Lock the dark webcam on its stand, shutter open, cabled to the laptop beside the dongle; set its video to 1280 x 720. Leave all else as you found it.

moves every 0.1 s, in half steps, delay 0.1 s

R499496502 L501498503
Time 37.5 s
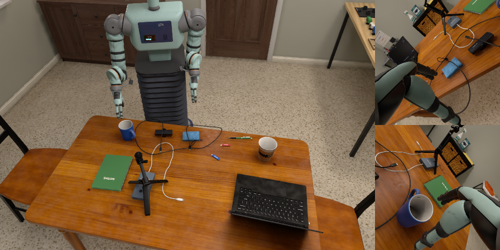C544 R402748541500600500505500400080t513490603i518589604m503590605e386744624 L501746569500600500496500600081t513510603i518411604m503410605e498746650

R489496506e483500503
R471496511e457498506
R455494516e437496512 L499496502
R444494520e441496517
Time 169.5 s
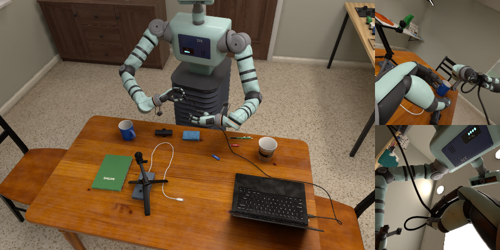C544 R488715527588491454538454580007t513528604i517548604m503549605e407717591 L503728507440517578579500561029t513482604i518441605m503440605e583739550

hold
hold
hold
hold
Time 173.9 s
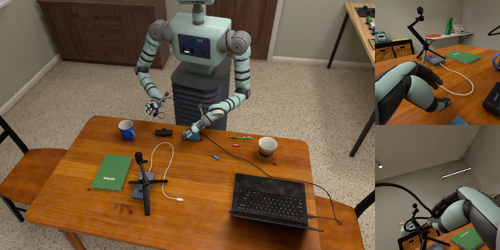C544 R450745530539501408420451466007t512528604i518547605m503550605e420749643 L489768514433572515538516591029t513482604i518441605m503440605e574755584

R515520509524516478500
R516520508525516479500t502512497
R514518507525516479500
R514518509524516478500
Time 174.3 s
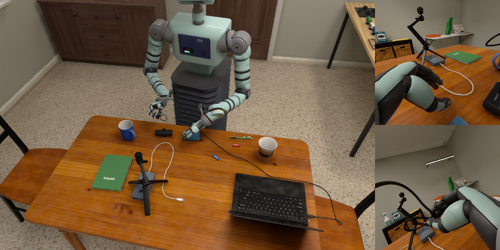C544 R454750532527515405408475470007t513529604i518547605m503550605e433753647 L489768514433572515538516591029t513482604i518441605m503440605e574755584

R514520509523516480500
R514522509523518480500
R513534506517524483500e549508490
R509544504509530491500e541506479
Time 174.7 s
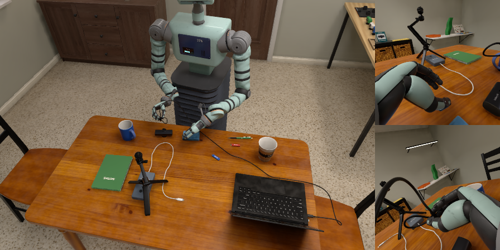C544 R456757533517525405403490480007t513529604i518547605m503550605e445756647 L489768514433572515538516591029t513482604i518441605m503440605e574755584

R505546503504530495500e532504473
R505546503503526499500t500512495e523502471
R504542502500520500500e506500472
R501532503500512500500t501514494i499492497m500494497e491500476
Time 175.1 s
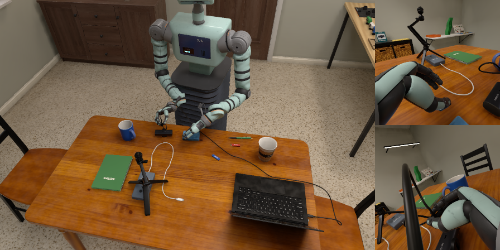C544 R456767533499526403400492499007t513529604i518547605m503550605e449756641 L489768514432572515538516591029t513482604i518441605m503440605e574755584

R501516503t501516494i499491496m500493497e491500487
Rt501516494
Rt501511496i500494497m501495498
Ri500495498
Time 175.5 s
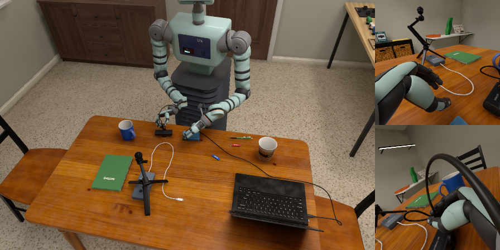C544 R456770533497527404400492501005t514530604i517545604m503550605e448756639 L489768514432572515538516591029t513482604i518441605m503440605e574755584

R499498502
hold
R499498502504498502500
R500496500512496503500e492498498
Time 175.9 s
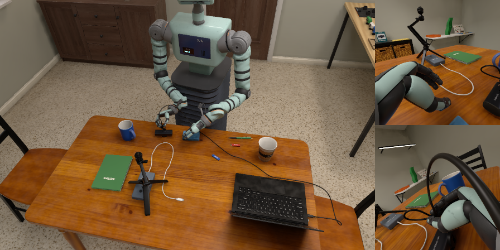C544 R456770533497528404400491500005t514530603i517546604m504550605e448756640 L489768514432572516538516591029t513482604i518441605m503440605e574755584

R501496498518494504500e482498492
R499496497520494505500e479498488
R498498499522494506500e481498489
R498496499522494506500e478496485
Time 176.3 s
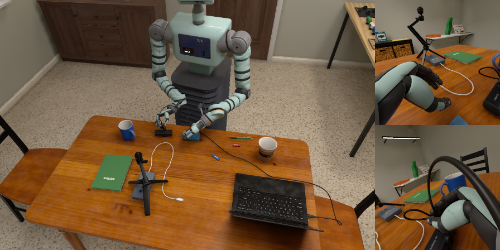C544 R456770533500544410401488494005t514530603i517546604m504550605e444756638 L489768514432572515538516591029t513482604i518441605m503440605e574755584

R499496497519494507500e479496484
R499496497519494507500e482496483
R501496498520494505500e476494480
R501496498520494505500
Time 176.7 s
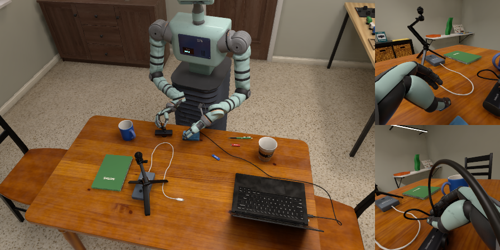C544 R456771532502555417402485488005t514530603i517546604m504550605e439755634 L489768514432572515538516591029t513482604i518441605m503440605e574755584

R499500497518494504500e489496486
R500504500512496503500
R499506502
R499502502502500501500
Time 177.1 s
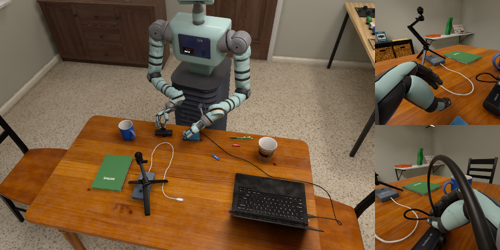C544 R456772532502563422403483483005t514530603i517546604m504550605e438754632 L489768514432572515538516591029t513482604i518441605m503440605e574755584

hold
hold
R502498501
R502500501503500499500
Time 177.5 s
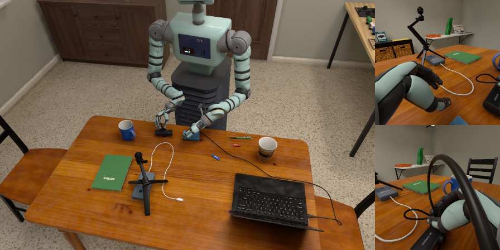C544 R456772532502563422403483483005t514530603i517546604m504550605e438754632 L489768514432572515538516591029t513482604i518441605m503440605e574755584

R501502503
R501500503500500500500
hold
hold
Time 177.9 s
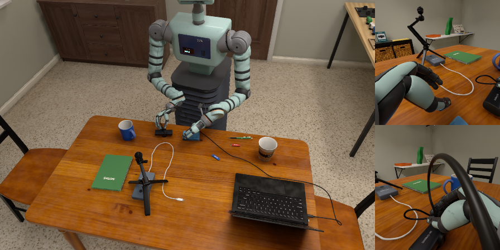C544 R456773532503564423403484483005t514530603i517546604m504550605e438754632 L489768514432572515538516591029t513482604i518441605m503440605e574755584

hold
R499500502
hold
R499500502
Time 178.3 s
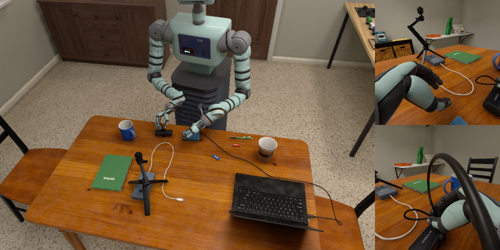C544 R456773532503564423403484483005t515530603i518546604m504550605e438754632 L489768514432572515538516591029t513482604i518441605m503440605e574755584

R501500503
R501500503
R499502502
Rt500511496i500494498
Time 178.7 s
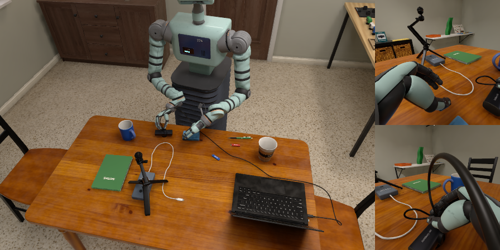C544 R456774532502564423403484483004t515531603i518546604m504550605e438754632 L489768514432572515538516591029t513482604i518441605m503440605e574755584

R499502502t500513496i499493498m500494498
Rt500515495i499492497m500493497
R502502501t500515494i499491496
Rt499515494i499490496m501492497
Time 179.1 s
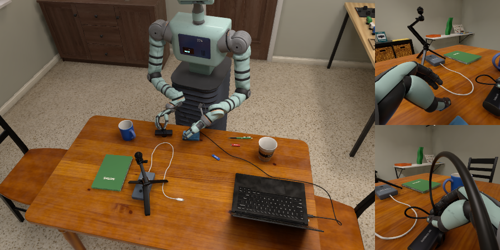C544 R456774532502564423403484483003t516532603i517546604m503550605e438754632 L489768514432572515538516591029t513482604i518441605m503440605e574755584

hold
hold
hold
hold
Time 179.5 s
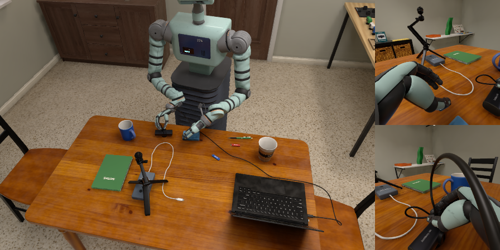C544 R456774532502564423403484483003t516532603i517546604m504550606e438754632 L489768514432572515538516591029t513482604i518441605m503440605e574755584

R501500503
R501498503
R500498500
R500498500
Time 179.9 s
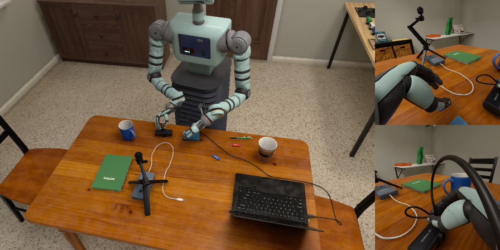C544 R456774532502564423403484483003t516532603i517546604m504550606e438754632 L489768514432572515538516591029t513482604i518441605m503440605e574755584

hold
hold
hold
R499500502
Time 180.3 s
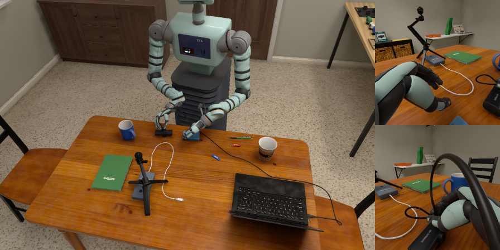C544 R456774532502564423403484483003t516532603i517546604m504550606e438754632 L489768514432572515538516591029t513482604i518441605m503440605e574755584

hold
R501502503
hold
R502504501
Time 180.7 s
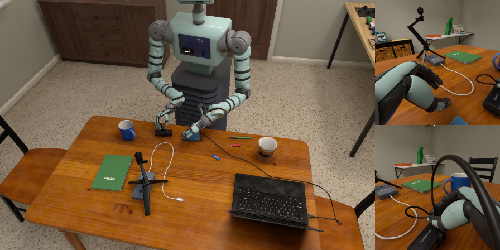C544 R456774532502564423403484483003t516532603i517546604m504550606e438754632 L489768514432572515538516591029t513482604i518441605m503440605e574755584

hold
hold
hold
hold
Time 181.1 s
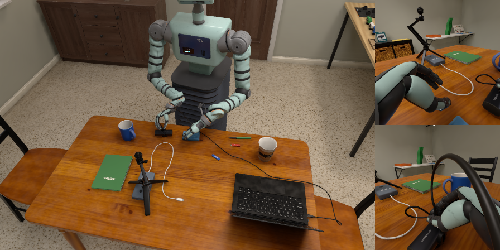C544 R456774532502563423403484483003t516532603i517546604m504550606e438754632 L489768514432572515538516591029t513482604i518441605m503440605e574755584

hold
R502502501501496503500
R502500501502492505500
R502500501501488507500
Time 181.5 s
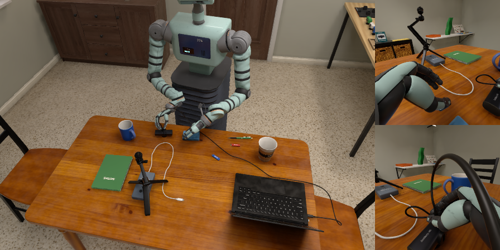C544 R456774532503564423404482481003t516532603i517546604m504550606e437754632 L489768514432572515538516591029t513482604i518441605m503440605e574755584

R502500501501486507500
R502498501501488507500
R502500501501490507500
hold
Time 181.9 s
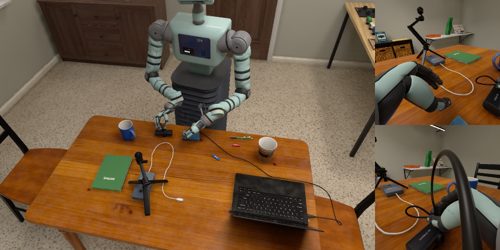C544 R456774532506565424407477472003t516532603i517546604m504550606e433753632 L489768514432572515538516591029t513482604i518441605m503440605e574755584

R501502503
R501504503
hold
R502506501
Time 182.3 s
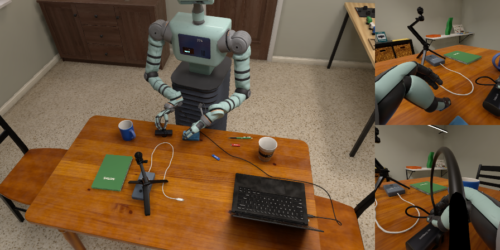C544 R456774532507565424407476472003t516532603i517546604m504550606e433753633 L489768514432572515538516591029t513482604i518441605m503440605e574755584

hold
hold
hold
hold
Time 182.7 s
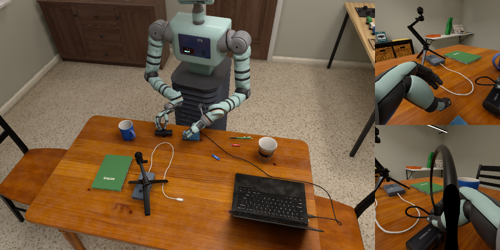C544 R456774532507565424407476472003t516532603i517546604m504550606e433753632 L489768514432572515538516591029t513482604i518441605m503440605e574755584

hold
hold
R501504503
R499500502
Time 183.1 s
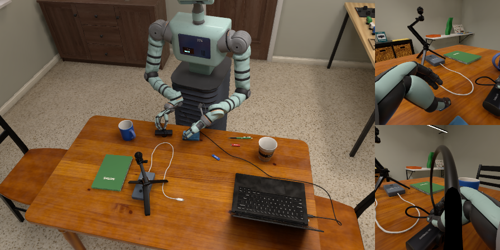C544 R456774532507565424407476472003t516532603i517546604m504550606e433753632 L489768514432572515538516591029t513482604i518441605m503440605e574755584

hold
R499498502
hold
hold
